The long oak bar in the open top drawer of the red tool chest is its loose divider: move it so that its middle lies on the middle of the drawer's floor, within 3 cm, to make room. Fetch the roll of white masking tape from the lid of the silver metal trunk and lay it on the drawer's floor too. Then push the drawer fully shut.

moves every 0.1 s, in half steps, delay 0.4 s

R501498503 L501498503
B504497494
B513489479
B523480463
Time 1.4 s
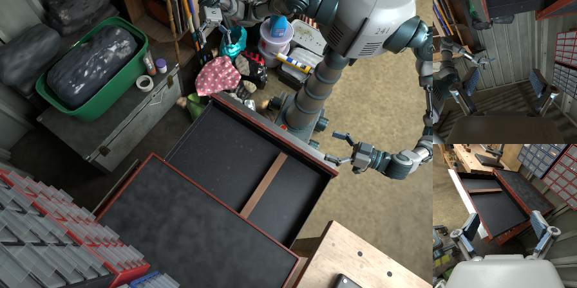C570 R503717425521525405415457470096e538762502 L601733333411521541455478414096e713749349

B528474455
B526476458
L488496507 B518484471
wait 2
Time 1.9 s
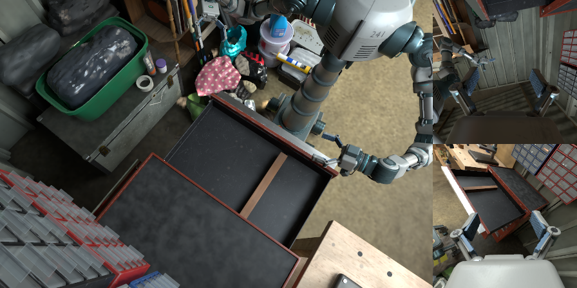C570 R496716431513525404413456477096e536762505 L586733332415520548448477417096e701749341

hold
hold
hold
hold
hold
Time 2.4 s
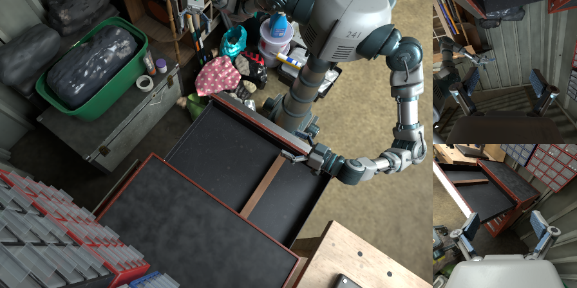C570 R484717441507524403411458483096e532762510 L567732335419522554442478422096e682749332

hold
hold
hold
L500502498494504499470
L501508496488508497500
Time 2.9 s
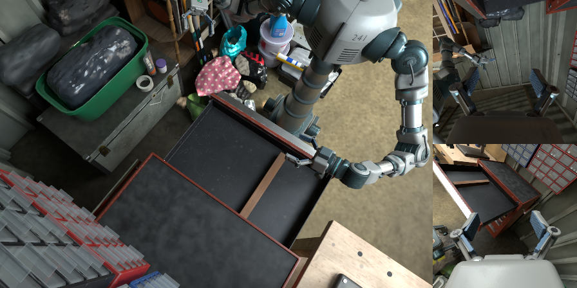C570 R486716438507525403411457483096e532762510 L569733332418521554442478421096e683749332

L499514496481510495500
L497520495475514494500
L498524493471516493500
L496524493469516491500
L496524493469516491500
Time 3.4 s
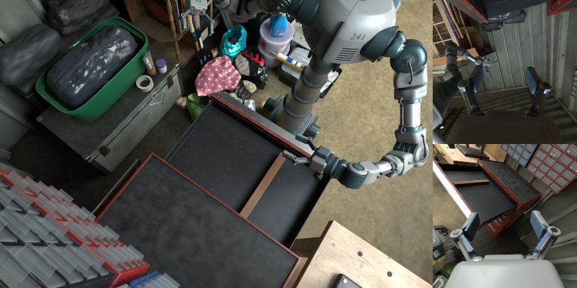C570 R486717439507525403411457483096e532762510 L568734332421526556439474425073e681748331

L496524491469516493500
L498524491469518493500
L498524491469518491500
L496524491469516491500
L496524493469516493500
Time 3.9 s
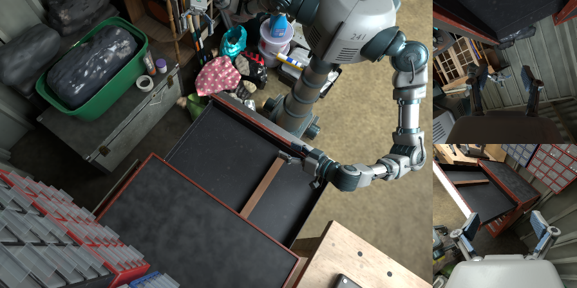C570 R486717439507525403411457483096e532762510 L566742330432547557427461445066e674743326

L498522493467516492500
L498522491467516492500
L496524491469516493500
L496524491469516491500
L496522491469518491500
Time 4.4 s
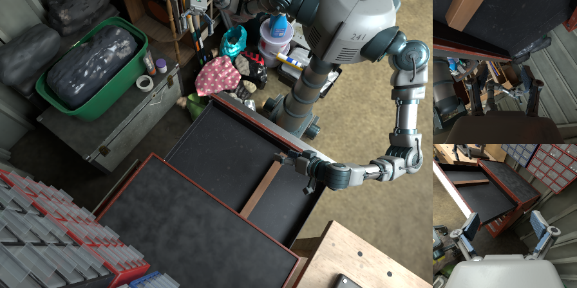C570 R486717439507525403411457483096e532762510 L565749328446568550416454471066e667739323

L496522491469518493500
L496524491469516493500
L496522491469516493500
L497522489469516493500
L497522489469516493500
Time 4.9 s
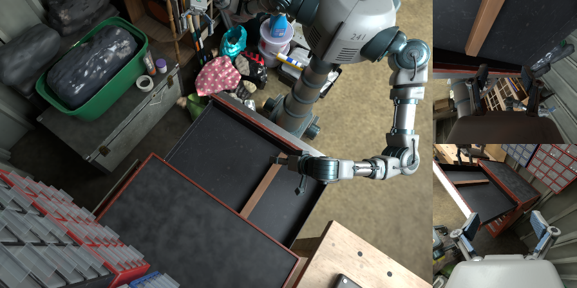C570 R486717439507525403411457483096e532762510 L563756325459584535410457499066e661735320

L496522491469516493500
L496522491469518493500
L497522489469518491500
L496522491469516491500
L496522491469516493500
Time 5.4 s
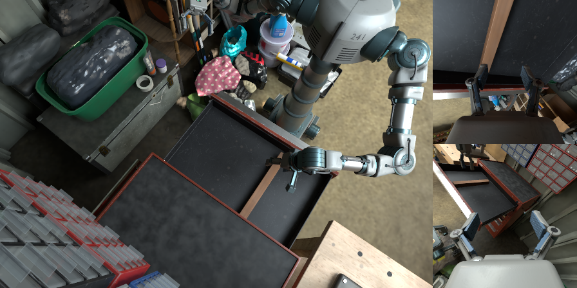C570 R486717439507525403411457483096e532762510 L561764322470594513409467525066e656732319

L497522489469516493500
L498520491471516493500
L498518491475516494500
L498514493481512495500
L499508496486506497500
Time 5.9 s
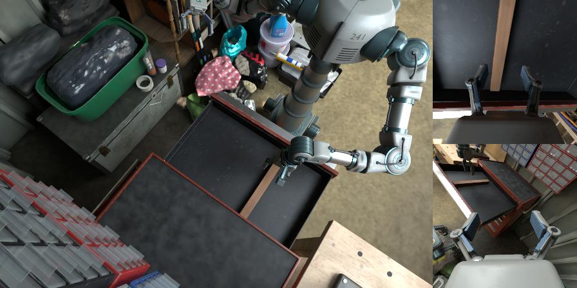C570 R486717439507525403411457483096e532762510 L559771319478597489413485547066e651731319

L500500498492502498500
L502498500
hold
hold
hold
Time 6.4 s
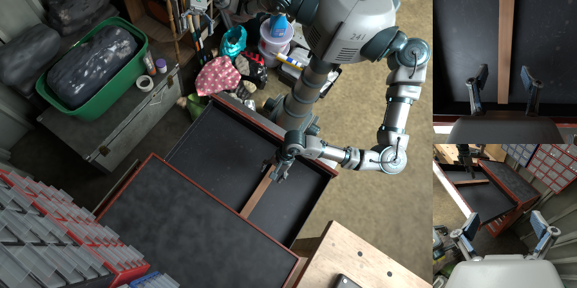C570 R486717439507525403411457483096e532762510 L558775317481594473418500557066e647731320

L504496501
L506494501
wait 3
L499510496
L496526491
L493542486500500502500
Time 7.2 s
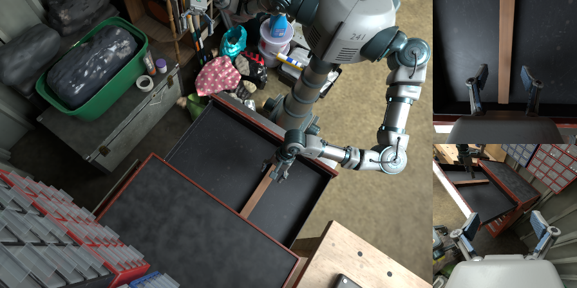C570 R486717439507525403411457483096e532762510 L558775317481594473418500558066e647731320

L492550484e494514507
L492548484
L493540486
L496532491
L498524493
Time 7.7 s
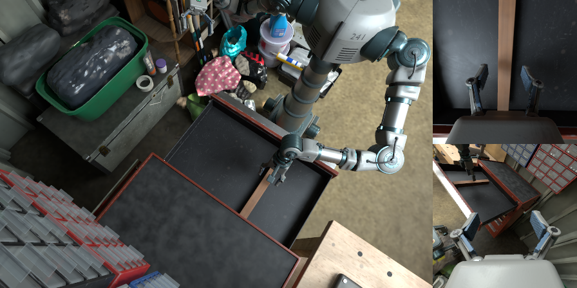C570 R486717439507525403411457483096e532762510 L556782315481594473418500557066e647733321

L499512496
hold
hold
L504496501500500500460
L504496501500500500460
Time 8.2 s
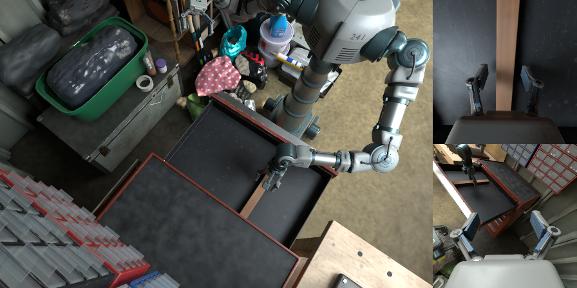C570 R486717439507525403411457483096e532762510 L554793311480594473418500557066e645736323

L504498501500500500460
L502498500500500500460
L502498500500500500466
hold
L502494500
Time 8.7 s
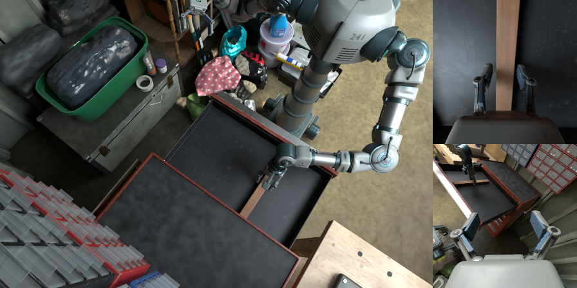C570 R486717439507525403411457483096e532762510 L554793311480594473418500557039e645736323

L493480504
L477466511
L451468525
L430480535
L423496537498502501500
L432508533e431498531
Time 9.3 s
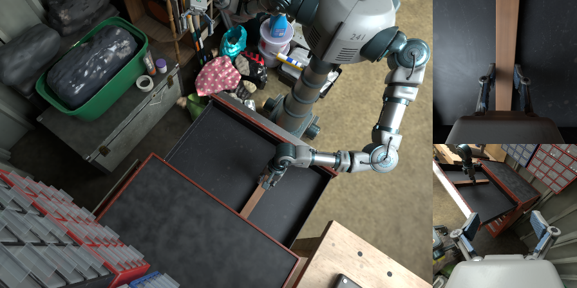C570 R486717439507525403411457483096e532762510 L553791312480594473418500558033e644736323

L457520525e453502524
L480522514
L495514505
L502502499
hold
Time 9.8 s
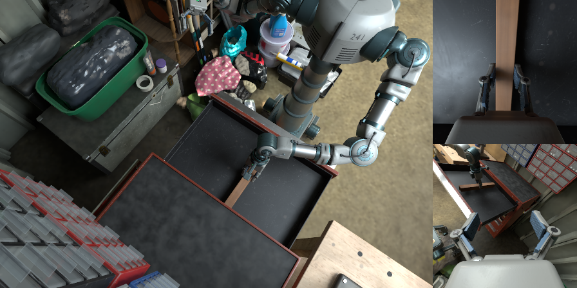C570 R485717439507525403411457483096e532762510 L536789320481594472419500558033e626735329

hold
R494504507500506498460 L504498501500500500540
R483510512503512495460 L504498501500500500540
R473518518506516491460 L502498500500500500540
R463526524507522487470 L502498500500500500534
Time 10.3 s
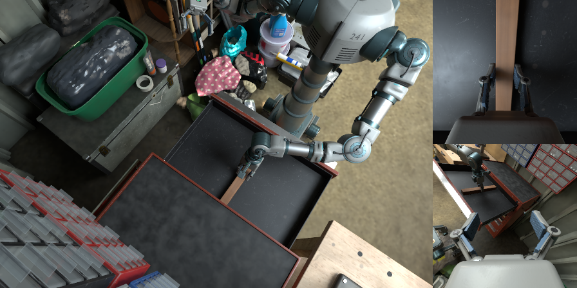C570 R486717439507525403411457483096e532762510 L532793321480594472419500558033e623736331

R456530529508526485500
R456532530508528485500 L504492501
R455532532510530486500 L505476503
R453532532510530486500 L507454506
R454532530510528486500 L510426511
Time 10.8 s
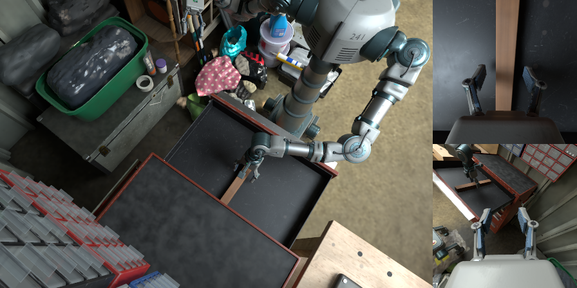C570 R479721442497528404407464492052e535762512 L532793321480594473419500558080e623736331

R454534530510528486500 L518406512
R455532532510530486500 L533400508500502500500e519460472
R455532532508530483500 L549404500e535458467
R456530530508530485500 L571418488500504500500
R456532530510530486500 L587434480500506500500
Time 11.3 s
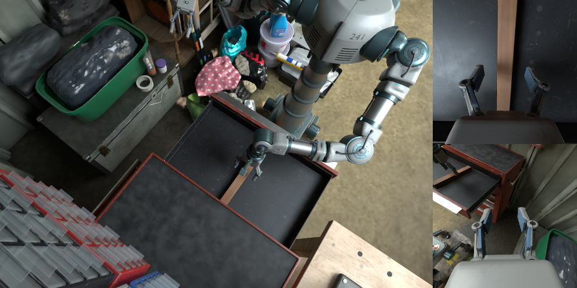C570 R466731451477537410404478516052e538761515 L534783323480594472419500558080e624733329

R456532530510528486500 L599452474500508500500
R455532532510528486500 L604464469500508498500
R455532532510530486500 L606470468500508498500
R453532532510530486500 L606472468500508500500
R455532532510528484500 L606472468500508500500e607476493
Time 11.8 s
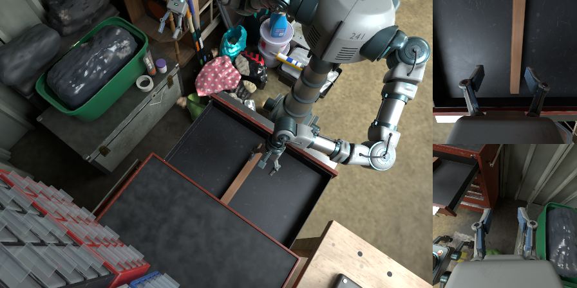C570 R452742460460549422409491541052e538759517 L549760321478594472421499561080e638724320

R455532532510530484500 L604470469502508499500e607470499
R453532532510530486500 L604470469502508499500
R453532532510530486500 L604472468500508500500
R455532532510528486500 L606472468500508500500
R455530532510528486500 L606470470500508500500
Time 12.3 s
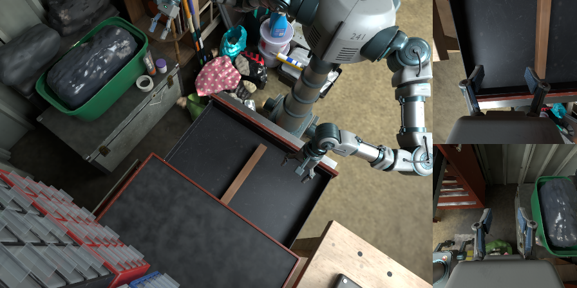C570 R439752468451562439422500563052e534756519 L577752313475593473426500567080e667720315

R455532532510530486500 L606470470500508500500
R455532532510530486500 L604470469500508500500
R455530534510530486500 L604470469500508500500
R455530534510530486500 L604470469500508500500
R455530534510528486500 L604470468500508500500
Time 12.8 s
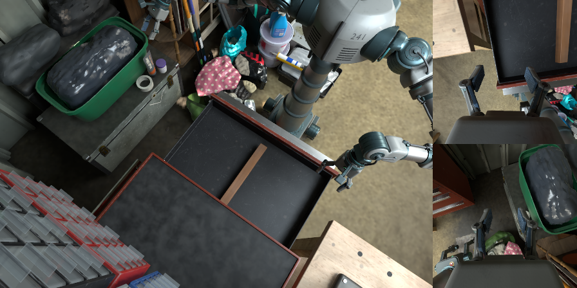C570 R425762477447574459442504582052e526751518 L605744304473593475431499573080e697712321

R455530532510528486500 L602472469500508500500
R458528531510528486500e453474472 L600472470498508500500
R462524528509524488500 L592474475498506500500
R472518522506518491500 L571478480500506500500
R482510516503514495500 L548484487
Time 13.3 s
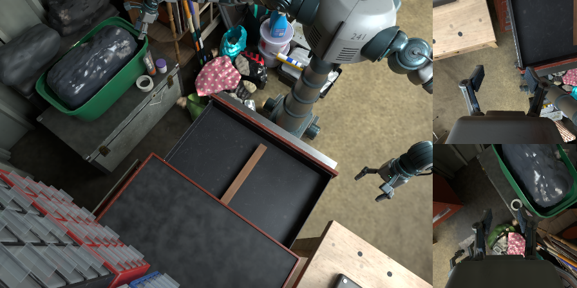C570 R412772486451585480468504595052e515744515 L633736295471593477438499578080e722700337

R492502508 L526492494
hold
hold
hold
hold
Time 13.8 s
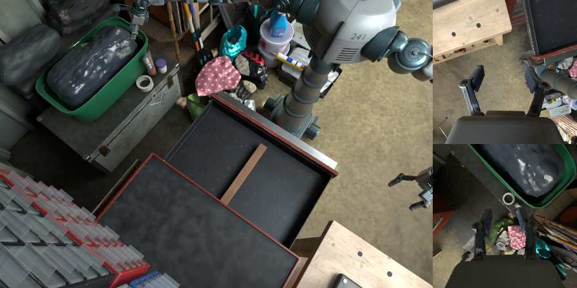C570 R403779492458591494487500599052e504737509 L655731289469593479443500582080e733691350

hold
R501496502
R503494503
hold
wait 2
R502498500 L501498502
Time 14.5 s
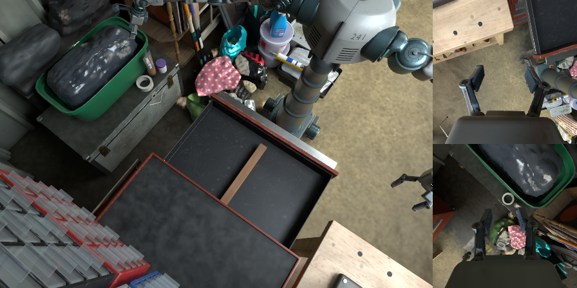C570 R403779492458591495488500599052e504737509 L656731289469593478442500582080e733691351

R502502500 L501502502e499508498
R502508500e499502506 L502510500e499516498
R502516500e500506510 L502516500e499518498
R501520502e498514510 L502522500e500520500
R501528502e498522508 L501530502e500528500
R502534500e499526506 L501534502e500532500
R502540500e499528506 L504538501e500530502
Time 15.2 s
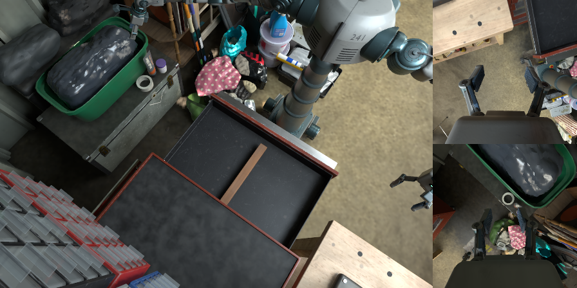C570 R403780492458591495488500599052e504738509 L655732289469593479442500582080e733693350

R501544502e499532504 L504546501e500530502
R501540502500500500500e499532504 L501544502e500532500
R502534500e499532504 L501536502e500532500
R502536500e499534504 L501536502e498534500
R502536500500500500500e500536502 L502536500e498536500
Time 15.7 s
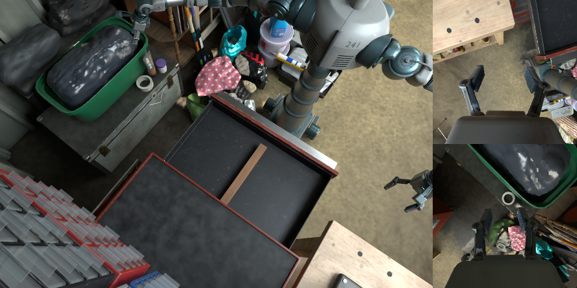C570 R403790492458591495488500599052e504744511 L655741288469593478442500582080e733700351

R502536500e500536502 L502538500e498534500
R502536500e500536502 L502538500500500500500e498532500
R501540502e500536502 L503538503e498534500
R501536502e500536502 L503536503e498534500
R502536500e500536502 L502538500e498532500
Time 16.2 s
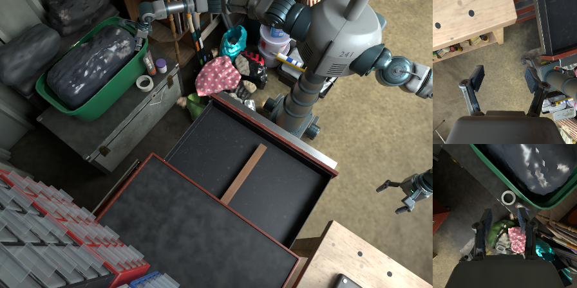C570 R403802493459591495488500599052e504753512 L655754288469593479442500582080e733710351

R502536500e498536501 L502538500e496532499
R502540500e498538500 L502540500e498534500
R502534500e498536500 L502536500e498530500
R502532500500500500500e498534500 L501534502e496526499
R501534502e498534500 L501536502e496528499
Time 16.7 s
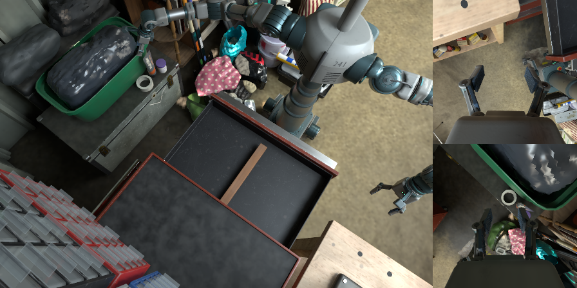C570 R403813493458591495488500599052e504763513 L655765288470593479442500582080e733719351

R501536502e498536500 L502536500500500498500e496528499
R502536500e498536500 L502536500e496528499
R502536500e498536500 L502538500e496528501
R502536500e498536500 L502536500e498528501
R502536500e499536498 L501536502e498528501
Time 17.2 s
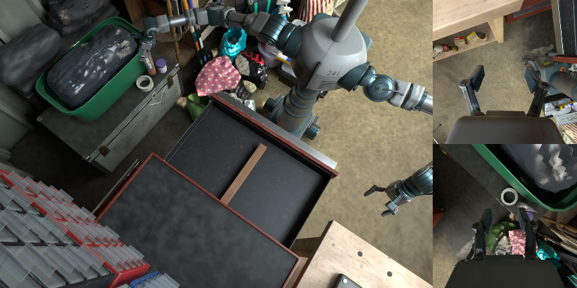C570 R403824493459591496488500599052e504773513 L655776289470593479442500582080e733727352

R502532500e499532498 L501532502e498524501
R502528500e498530500 L502530500e496522501
R502532500e498534500 L502532500502500500500e496524501
R502538500502500499500e499538498 L502538500e494526501
R502542500e499540498 L502542500e495528503
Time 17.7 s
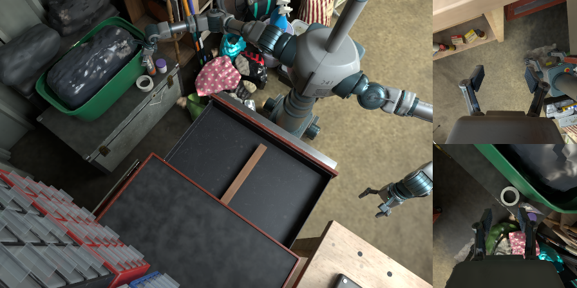C570 R403835493459591496488499599052e504783513 L655787288471593479442500582080e732734352

R502540500500500500500e499540498 L502542500e495528503
R501536502e500538498 L501538502e495526503
R501536502e500536498 L502536500e493524502
R502538500e499538498 L502536500e493526502
R502540500e499540498 L502540500e493528502
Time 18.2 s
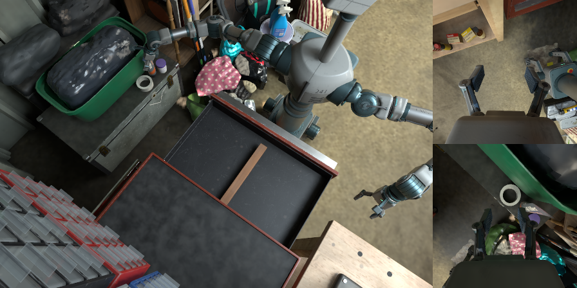C570 R403846493459591497488498599052e503793513 L655797288470593480442500582080e731741353

R502536500e499538498 L501538502e493526504
R500534500e499538496 L501536502e491526504
R500538500e499540496 L502540500e491528502
R500540500e499538496 L502540500e491528504
R502538500e499538496 L502540500e491528504
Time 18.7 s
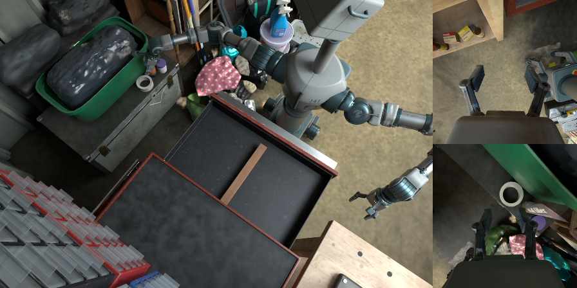C570 R403857493459591497488499599052e504804512 L655809288470593480442500582080e729748354

R502538500e499538496 L501538502e491530504
R500536498e499538496 L503536503e490530506
R500530500498500501500e499538496 L502530500498500501500e490530508
R502522500e500532498 L502522500e492526508
R502516500e499522498 L502516500e493520502
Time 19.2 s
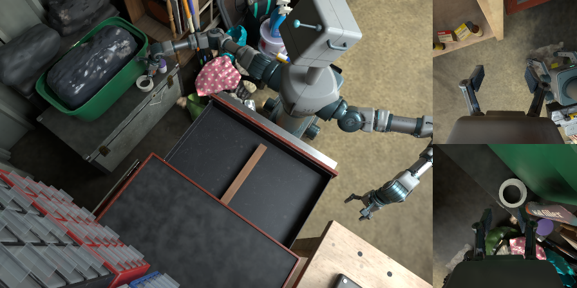C570 R403868493459591497488498599052e504815511 L655820288470593480442500582080e726755356

R500510500e497512497 L503510503e496514499
R500504500 L503506503e499508498
Le499502496
R502498500 L502500500
hold
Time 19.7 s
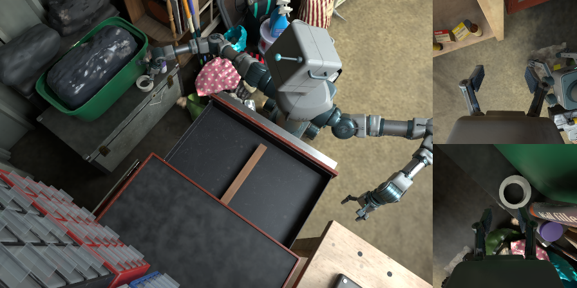C570 R403876493458591496488499599052e504824511 L655828288470593478442500582080e724762359

hold
R494512499
R486528497
R479546495
R475560494498500501500
R471564493
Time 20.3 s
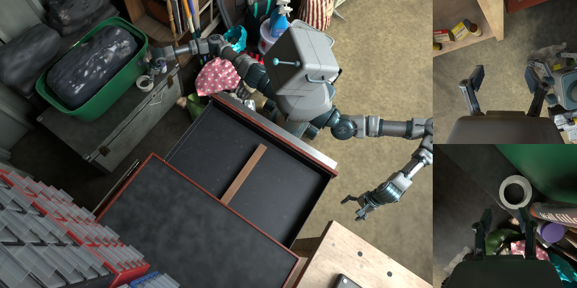C570 R403877493458591496488499599052e504825511 L656829289470593479442500582080e724762359

R468564494
R472554497
R477544501501500502500
R483534502
R487524501 L502498500
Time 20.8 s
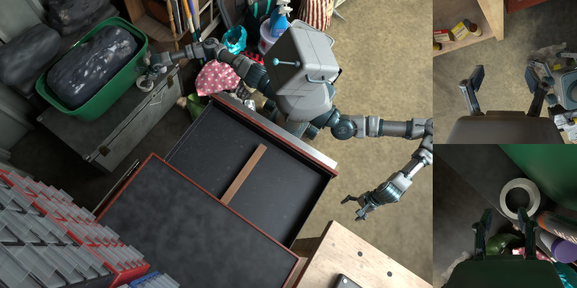C570 R397892490458591495488501599052e497826504 L656829289470593479442500582080e724763359

R494512501
hold
hold
hold
R504496501500500500460
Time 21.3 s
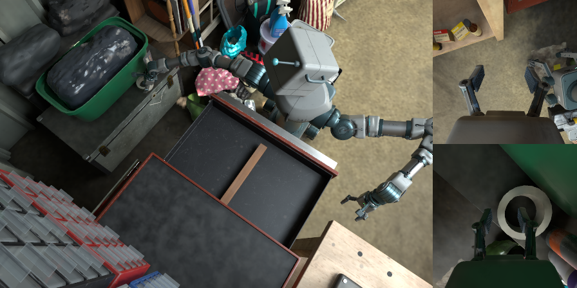C570 R390904489458591494488501599052e489830494 L655829289470593479442500582080e724763359

R502496500500500500460
R502496500500500500460
R502496500500500500462
hold
hold
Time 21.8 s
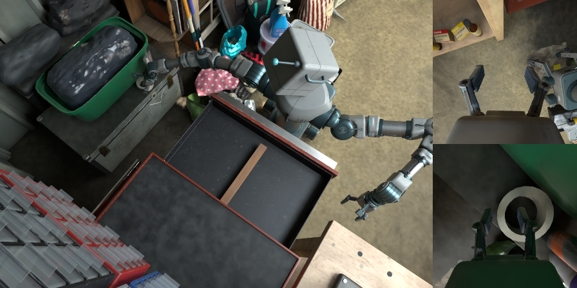C570 R390905489458591495488500599046e489831493 L655829289470593479442500582080e724763359

R502494500
R503480497
R503462488
R502448466
R504444441
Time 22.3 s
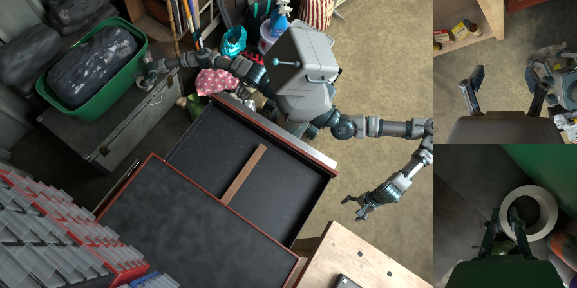C570 R390905489458591494488501599019e489831493 L655829289470593479442500582080e724763359

R504446423e493480502
R505450413
R505450409
R505450411498498500500
R506454417
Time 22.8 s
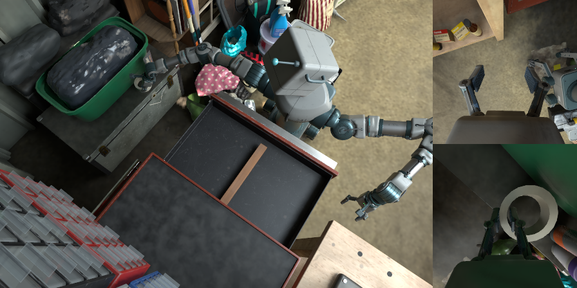C570 R390894480458591495488500599019e489825497 L655829289470593479442500582080e724763359

R505458427
R503464445
R503474464
R502484482
R503492495
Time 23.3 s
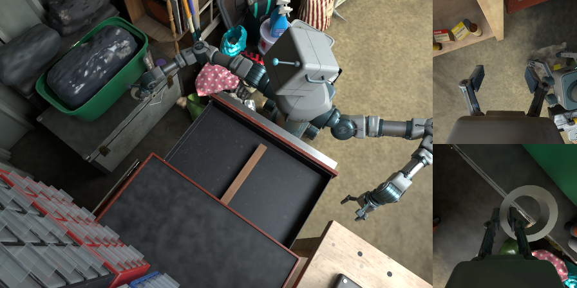C570 R391882456458591495488500599019e485818494 L655829289470593479442500582080e724762359

hold
hold
R503494503
R503488503 L501490502500500502500
R502476500e497474497 L501480502498500501500e505492497
R502466500500500502500e497456497 L502468500e508482494
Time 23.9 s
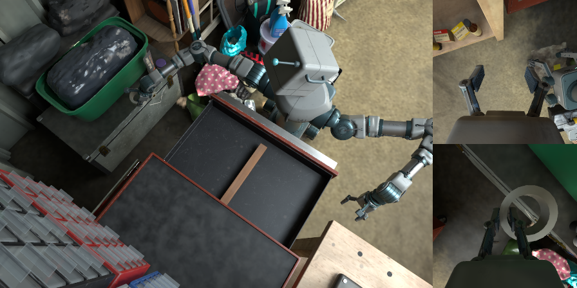C570 R391878449458591494488500599019e482814491 L655829289470593479442500582080e724762359

R503452503e498448500 L504460501e509476490
R507452506498502500500e500448500 L503456503500500502500e509476490
R503442505e500446500 L502448500e511472490
R505444505e504462501 L504448501e509470488
R505448505e506478501 L501454502e507470487
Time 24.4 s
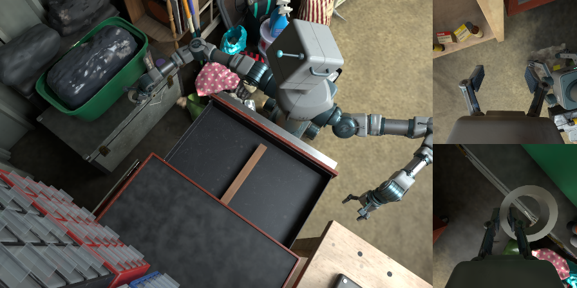C570 R390872448457590494487501599019e482809491 L655824289469592477442501582080e725760360

R503456503e506484499 L502458500e505472487
R504460501e505486497 L502460500e507474487
R504456501501500502500e505482497 L502458500e507472489
R503454503e505478497 L502456500e505472489
R501456502e503478495 L502460500e505474489
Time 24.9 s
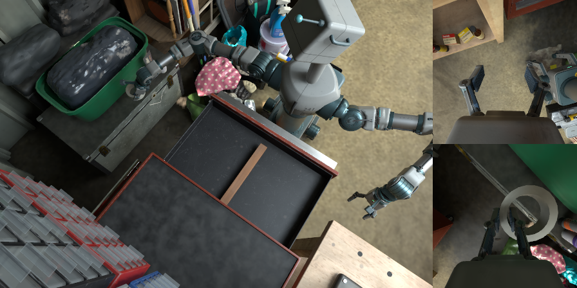C570 R390859449457590493488502599019e482796492 L656810289469592477442500582080e728752359

R501460502e502478492 L502462500e505474489
R504458501e504474493 L502460500e505474489
R503454503e504472493 L501456502e505472489
R503452503e502468492 L501454502e503470488
R501454502e502466492 L502456500e502470490
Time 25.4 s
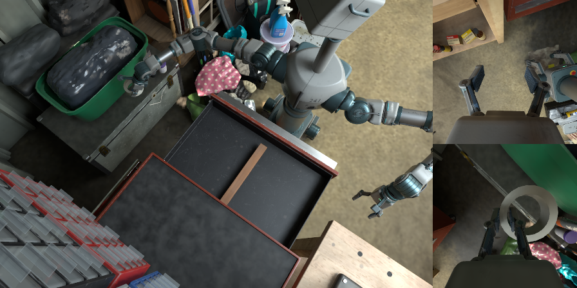C570 R390848448457590494488501599019e483789492 L656799289469592477442500582080e730744358

R501458502e502468492 L502460500e502472490
R504458501e502468492 L502460500e502472490
R503456503e502464492 L502456500e501470488
R503454503502500499500e500462490 L502454500500500498500e500470490
R502458500e500466490 L502460500e500472490
